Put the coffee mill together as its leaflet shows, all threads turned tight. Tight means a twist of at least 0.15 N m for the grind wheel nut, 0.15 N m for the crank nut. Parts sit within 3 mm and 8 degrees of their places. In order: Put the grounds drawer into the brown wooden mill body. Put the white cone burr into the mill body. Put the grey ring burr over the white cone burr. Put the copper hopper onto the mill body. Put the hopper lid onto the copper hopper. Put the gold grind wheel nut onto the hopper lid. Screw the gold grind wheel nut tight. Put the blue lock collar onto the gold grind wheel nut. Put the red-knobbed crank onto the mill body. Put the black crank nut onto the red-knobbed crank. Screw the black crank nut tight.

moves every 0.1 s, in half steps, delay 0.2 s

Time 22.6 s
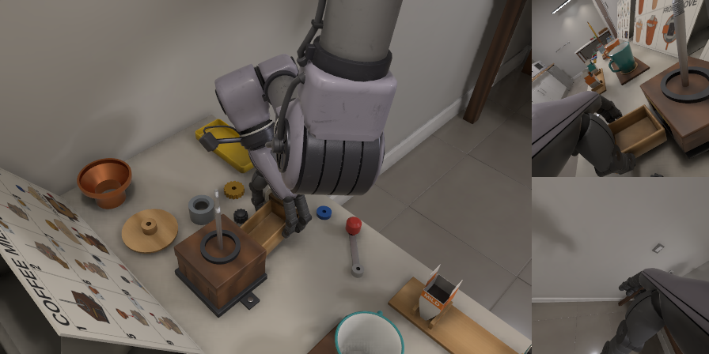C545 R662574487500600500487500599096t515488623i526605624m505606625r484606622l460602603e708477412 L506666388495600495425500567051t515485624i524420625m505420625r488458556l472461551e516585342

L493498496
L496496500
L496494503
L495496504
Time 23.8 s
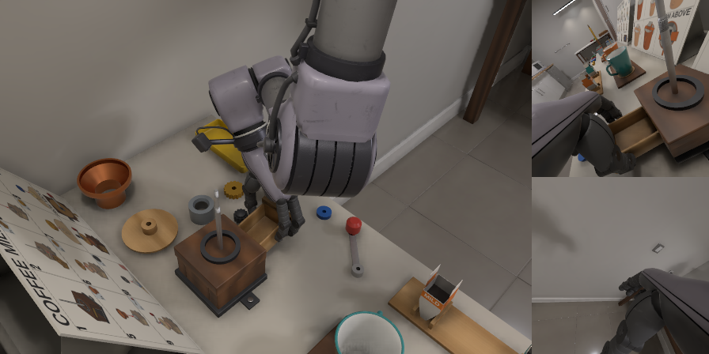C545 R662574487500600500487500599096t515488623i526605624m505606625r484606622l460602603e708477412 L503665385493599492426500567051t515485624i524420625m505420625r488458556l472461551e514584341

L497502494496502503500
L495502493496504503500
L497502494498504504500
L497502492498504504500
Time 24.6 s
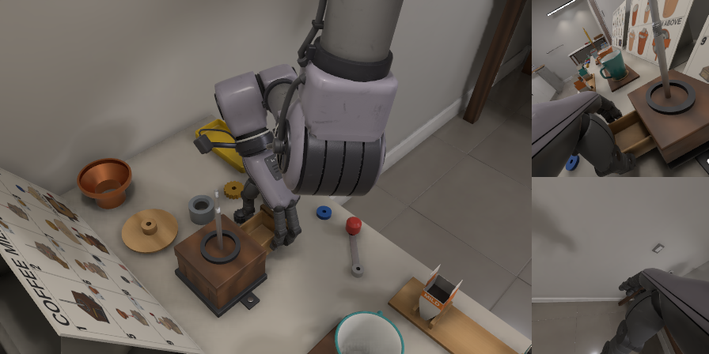C545 R662574487500600500487500599096t515488623i526605624m505606625r484606622l460602603e708477412 L502667382488599488430500571051t514485624i523420625m505420625r488458556l472461551e517585342

L492500494
L492500494
L492500494
L493498492t503479496r500499499l500499499
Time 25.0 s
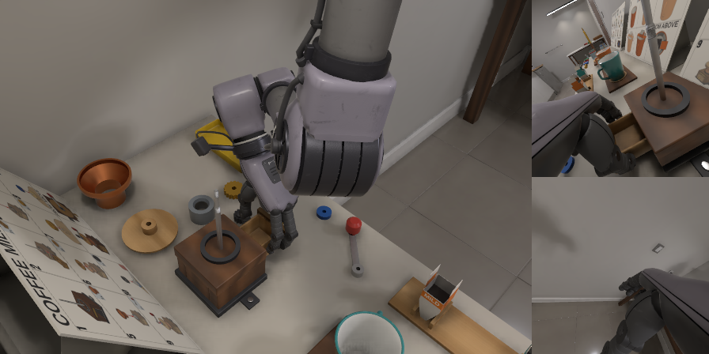C545 R662575487500600500487500599096t515488623i526605624m505606625r484606622l460602603e708477412 L500667380488598487430500571051t515485624i523420625m505420625r488458556l472461551e516585341

L492498494
L492500494
hold
L499500497
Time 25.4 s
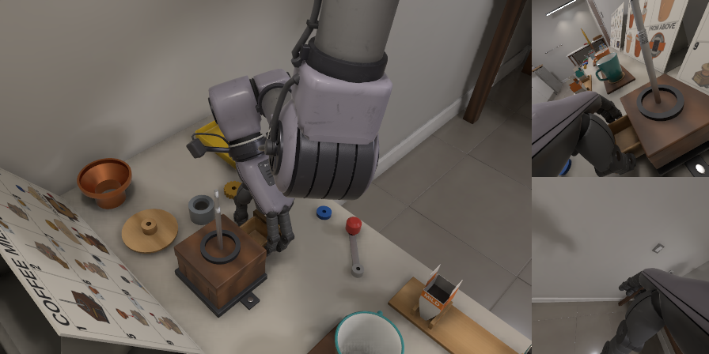C545 R662574487500600500487500599096t515488623i526605624m505606625r484606622l460602603e708477412 L498667379487598487430500571051t515485624i523420625m505420625r488457555l472460550e514584340

hold
hold
Lt501489499i500505500m500505500
Lt499500500i500501500m500501500
L499500497t500501500i500499500m500499500
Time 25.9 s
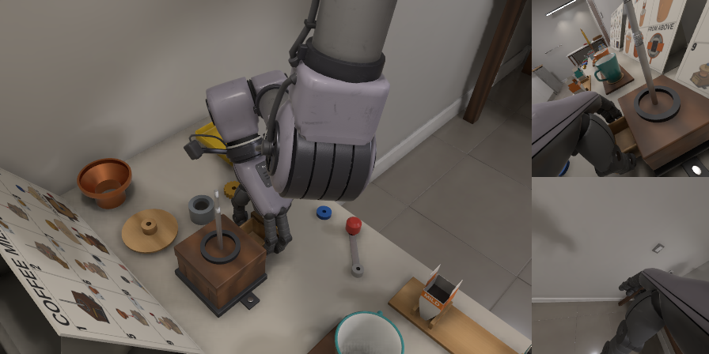C545 R662574487500600500487500599096t515488623i526605624m505606625r484606622l460602603e708477412 L498667378487598487430500572051t515485624i523420626m505420625r488457555l472460550e514584339

hold
Lt501500500i500499500m500499500
L501496503t500501500i500499500m500499500
L501482503t500505500i500496500m500496500r500500501
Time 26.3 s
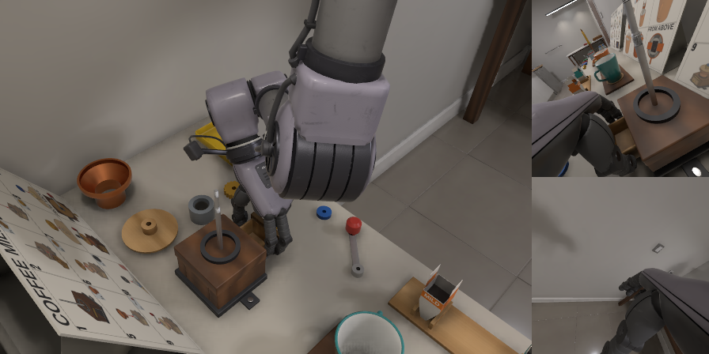C545 R662575487500600500487500599096t515488623i526605624m505606625r484606622l460602603e708477412 L498667378488598487430501571055t515488624i524418626m505418625r488457555l472460550e514584339

L504466500m500496500r500502505l500501504
L524458506t500503500r500503506l500501505
L547462514m500500499r500502507l500501505
L571482519m500501500r500501505l500501504
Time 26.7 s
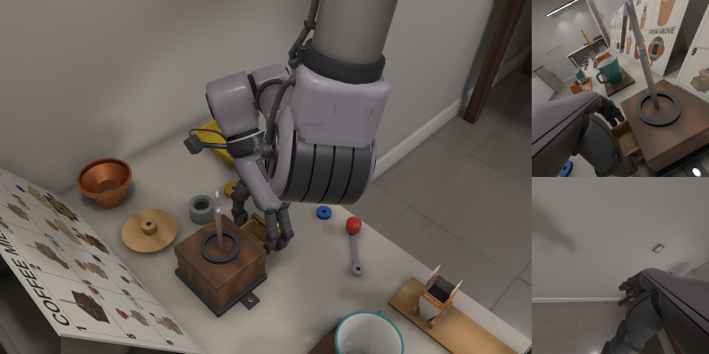C545 R662575487500600500487500599096t515488623i526605624m505606625r484606622l460602603e708477412 L499662378487598487430500572063t515492624i524415626m505414625r488459558l472460553e515583336

L579506521r500500504l500501504
L563532517t500499500l500501503
L539546512
L516544504
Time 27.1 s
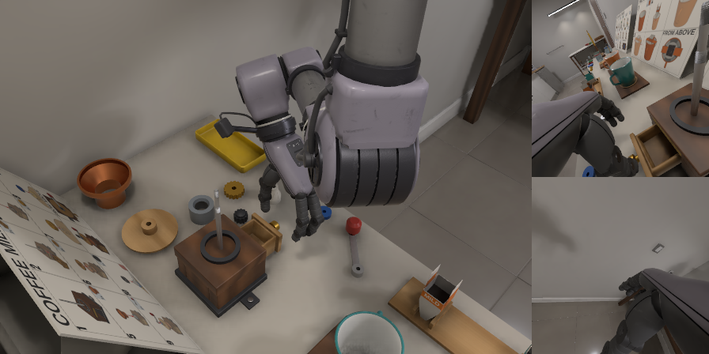C545 R662575487500600500487500599096t515488623i526605624m505606625r484606622l460602603e708477412 L512659382488598487430500571063t515492624i524414626m505415625r489460565l473462558e526585339

L504534497
L493516492
L485504485
L481498481
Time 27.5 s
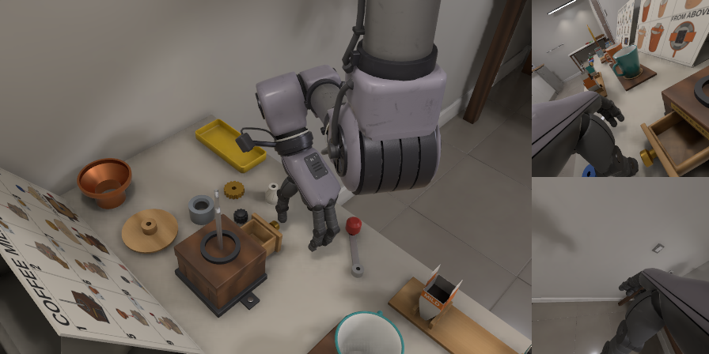C545 R662574487500600500487500599096t515488623i526605624m505606625r484606622l460602603e708477412 L517668383487598487430501571062t515492624i524414626m505415625r489460566l473462559e530585344

L479498480
L479498480
L481496481
L482496483
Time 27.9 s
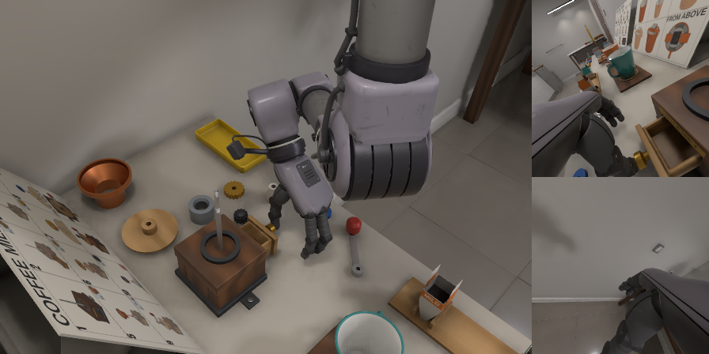C545 R662574487500600500487500599096t515488623i526605624m505606625r484606622l460602603e708477412 L513668380487598487430500571062t515492624i524414626m505415625r489460566l473462559e527585340

L483498484
L488500489
L489500490
L492500494
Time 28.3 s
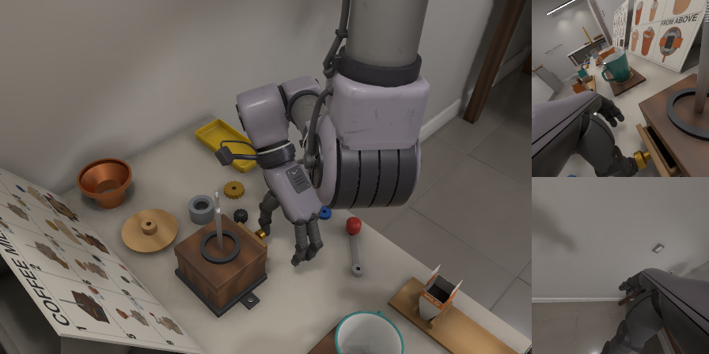C545 R662574487500600500487500599096t515488623i526605624m505606625r484606622l460602603e708477412 L509668376487598487430500571062t515492624i524414626m505415625r489460566l473462559e524584337

L494500494
L497500496
hold
hold
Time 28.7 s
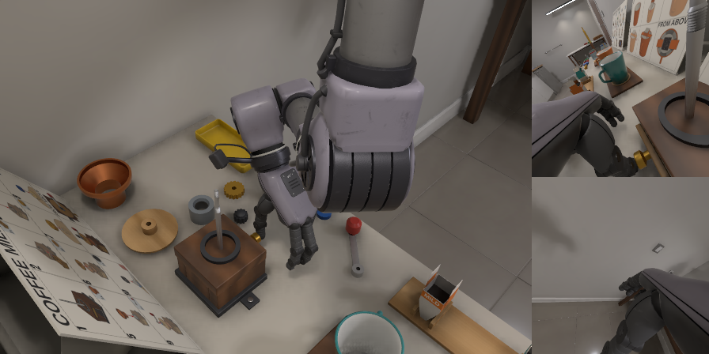C545 R662574487500600500487500599096t515488623i526605624m505606625r484606622l460602603e708477412 L507668374488598487430500571062t515492624i524414626m505415625r489460566l473462559e522584335

L504490505
L510478507t501500500
L511476510
L510482507
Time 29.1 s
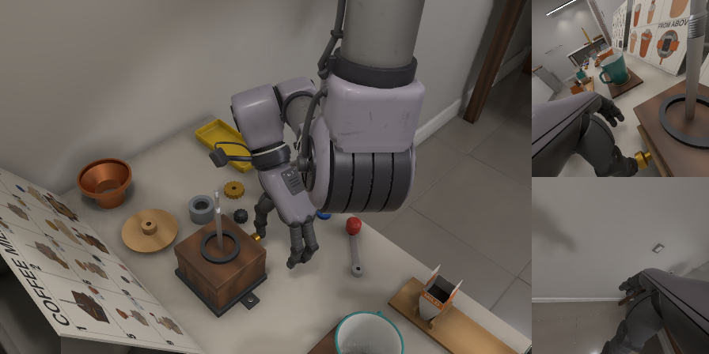C545 R662575487500600500487500599096t515488623i526605624m505606625r484606622l460602603e708477412 L508666375487598487430500571062t515492624i524414626m505415625r489460566l473462559e522584335

L506490506
hold
L499500502
hold
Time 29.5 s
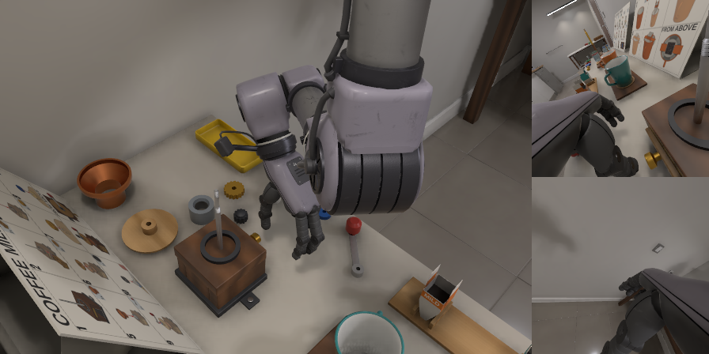C545 R662574487500600500487500599096t515488623i526605624m505606625r484606622l460602603e708477412 L510663376487598487430500571062t515492624i524414626m505415625r489460566l473462559e524584335

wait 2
Lt500501500
Lt500505501i501495501m500510498
Lt499512501i501488501m500533479
Lt500517499i502485499m500538461
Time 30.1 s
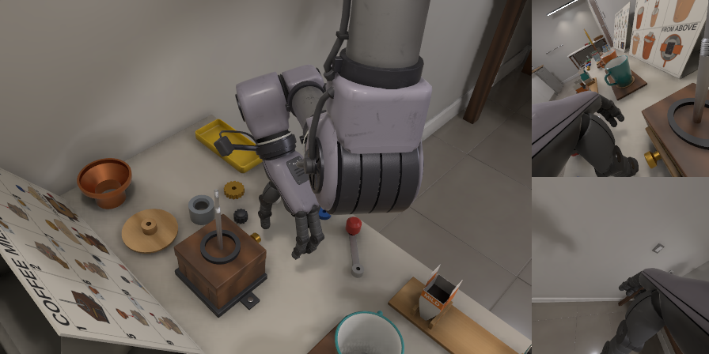C545 R662574487500600500487500599096t515488623i526605624m505606625r484606622l460602603e708477412 L509663376488598487430500571063t515492624i524414626m505415625r489460566l473462559e524584335

Lt500514498i501488498m500525457
Lm500509473
Lm500502489
Lm500500496
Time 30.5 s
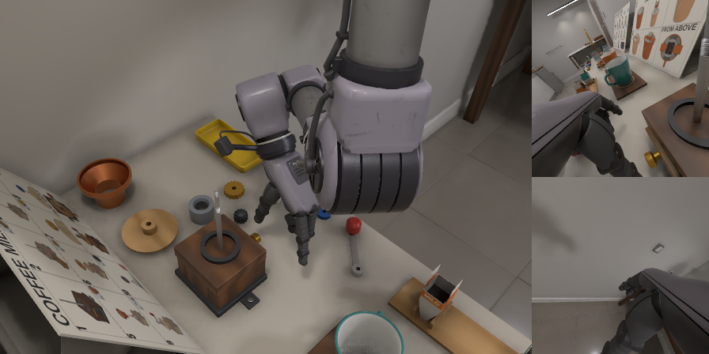C545 R662574487500600500487500599096t515488623i526605624m505606625r484606622l460602603e708477412 L509663376488598487430500571069t515510624i526396625m505456581r489460566l473462559e524584335

Lt500501500m500500498
L499498511499494502500t500493501i500503501
L498498533494480506500t500489501i499506501
L495498556493468510500t500487501i499509501
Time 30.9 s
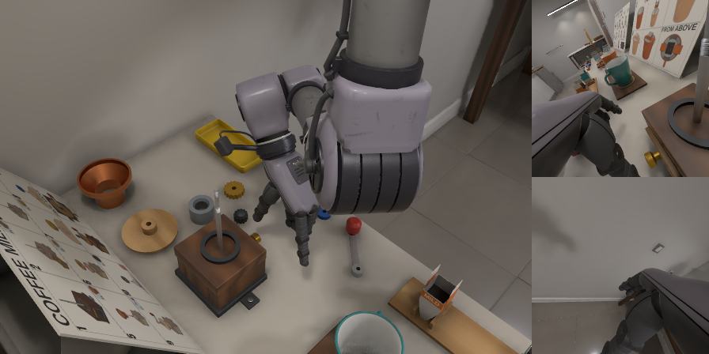C545 R662575487500600500487500599096t515488623i526605624m505606625r484606622l460602603e708477412 L509663376487598487430500571071t515512623i526395625m505456575r489460566l473462559e524584335

L495496574490458511500t500490501i499510500
L493496582489452512500i499510499
L492496588489448512500i499510499
L493496582491452513500t500499498i499509500
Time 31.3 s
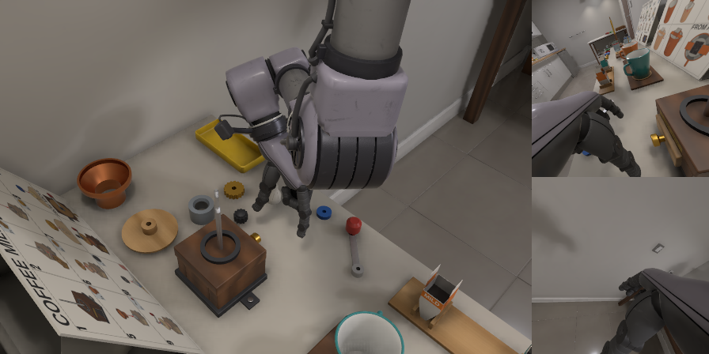C545 R662575487500600500487500599096t515488623i526605624m505606625r484606622l460602603e708477412 L508662389485596477414499550049t515496627i525408626m505457574r489460566l473462559e520585345

L494496571492458511500t500496499
L496498559494464508500t500492499i499506500
L494498549494470506500t500490500i500505500
L498500530497480505500t500501500i500502500
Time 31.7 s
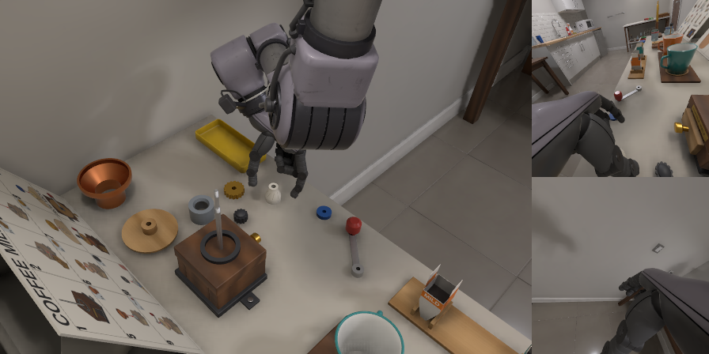C545 R662574487500600500487500599096t515488623i526605624m505606625r484606622l460602603e708477412 L507661405486592464402493518041t515493624i524418626m505457574r489460566l473462559e515586360

L501500512t500496500i499507499m500500499l500500499
Lt500502500i500501500m500499500l500500501
L500500500t500497500m500500501
Li500501500m500500501l500500501
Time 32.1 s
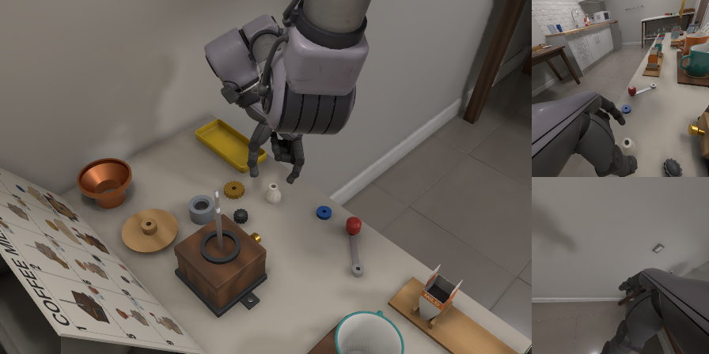C545 R662575487500600500487500599096t515488623i526605624m505606625r484606622l460602603e708477412 L507661411488591461401490506032t515488624i523425625m505456574r489460566l473462559e513585366

L500506500t500493499i499507499m500500498r500500499l500500498
L500518500t500498500i500502500m500500499r500500501l500500499
L500526500t500496500i500503500r500500501
L500528500t500494501i500503501m500500501l500500501
L500524500t500496500
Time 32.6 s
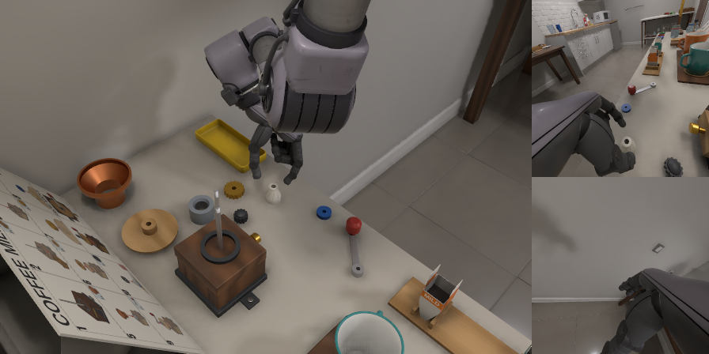C545 R662575487500600500487500599096t515488623i526605624m505606625r484606622l460602603e708477412 L506663411488591461401490506026t515483624i523428625m505456573r489460565l473462559e513585367

L500518500t500495500i500504500
L500512500t500495500i500506500
hold
Lt500495500i500505500
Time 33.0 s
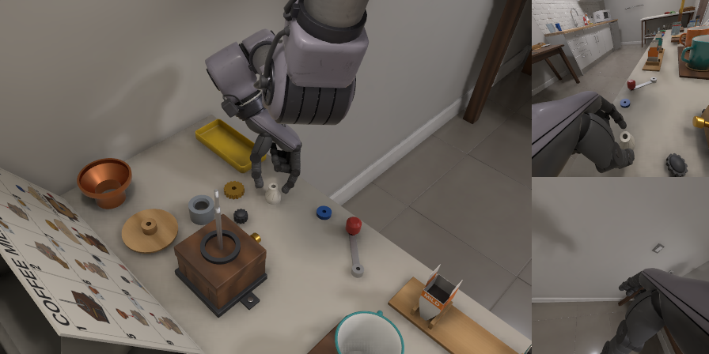C545 R662574487500600500487500599096t515488623i526605624m505606625r484606622l460602603e708477412 L506668411488591461401490506020t515478624i522431626m505456574r489460566l473462560e513585370

Lt500495500i500506500
Lt500495500i500506500
Lt500495500i500506500
Lt500495500i500503500
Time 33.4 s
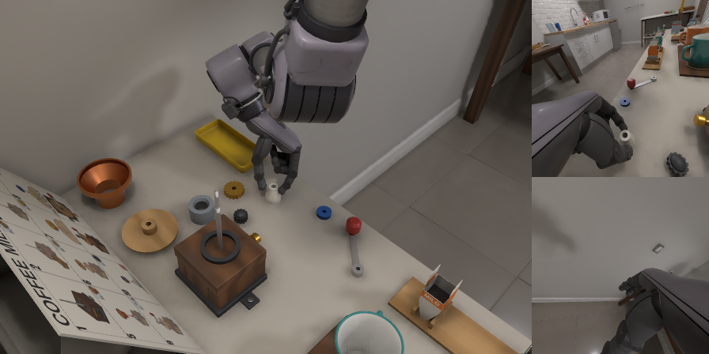C545 R662574487500600500487500599096t515488623i526605624m505606625r484606622l460602603e708477412 L507669411488591461401490507009t515471625i522439626m505456574r489460566l473462560e513585370

Lt500496499i499505498r500500499
Lt501492497i499509496m500500497r500500497l500500498
L497488496t501491497i499510496
L493464492t501490497i499510497m500500497r500500497l500500497
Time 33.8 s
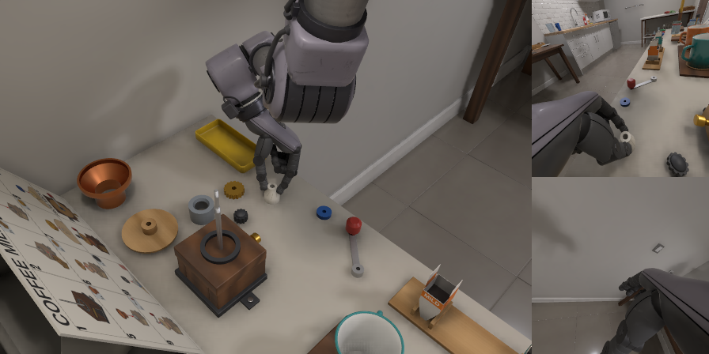C545 R662574487500600500487500599096t515488623i526605624m505606625r484606622l460602603e708477412 L506669411488591461401490507006t515469625i521441626m505456574r489460566l473462560e513585370

L482442479500502500500t502490498m500500497r500500497
L469428464498504499500m500500497r500500497l500500498
L460426452498506499500m500500497r500500497l500500498
L456426450498508499500
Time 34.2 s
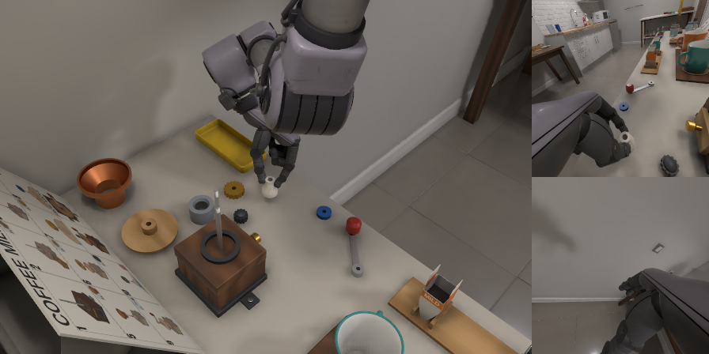C545 R662574487500600500487500599096t515488623i526605624m505606625r484606622l460602603e708477412 L505661409488592462401490507005t514469624i521442626m505456570r489460562l473462556e511585364

L456424447498508499500m500500497r500499497l500499498
L456424447498506499500
L454422446498506499500m500500497r500499498l500499498
L453426448498506499500
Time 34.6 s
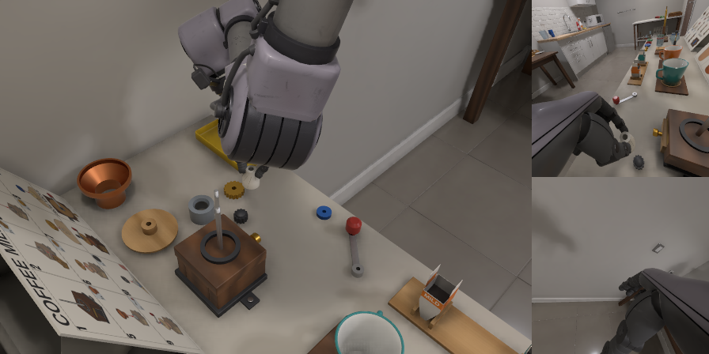C545 R662574487500600500487500599096t515488623i526605624m505606625r484606622l460602603e708477412 L496645398486592462401490512005t514469625i521442626m505456567r489460559l473462554e500582348

L454424446498506499500t503491497m500499498r500499499l500499498
L454422446499506497500
L461432450499504497500
L472446454498504499500
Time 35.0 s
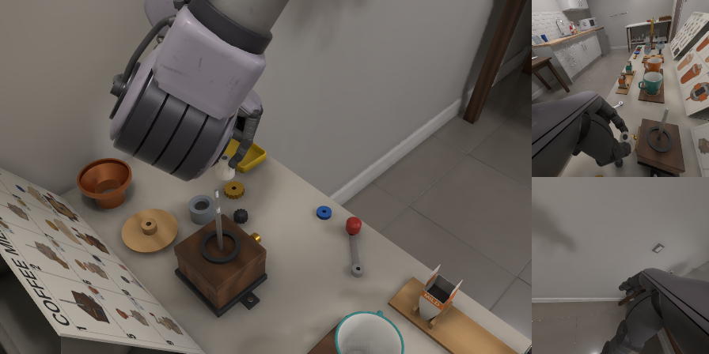C545 R662574487500600500487500599096t515488623i526605624m505606625r484606622l460602603e708477412 L486628387483591463402489517005t514469625i521442626m505456564r488458557l472461552e477568334

L483454455498504499500
L501472455499504497500
L521492457499504497500
L529506461
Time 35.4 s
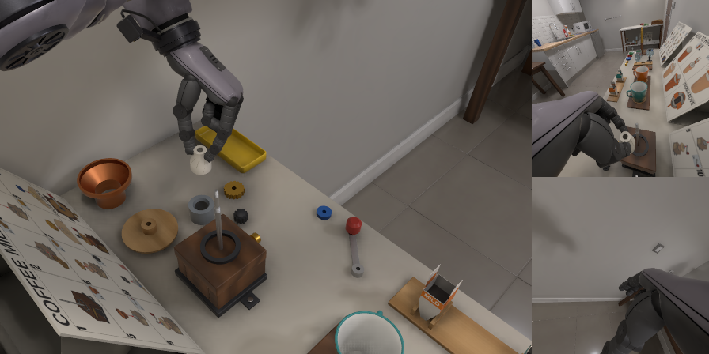C545 R662574487500600500487500599096t515488623i526605624m505606625r484606622l460602603e708477412 L480616376482591463403489521005t515469624i521442626m505455563r488458556l472460551e451535331

L524510472
L515506485
L507502495500502500500
hold
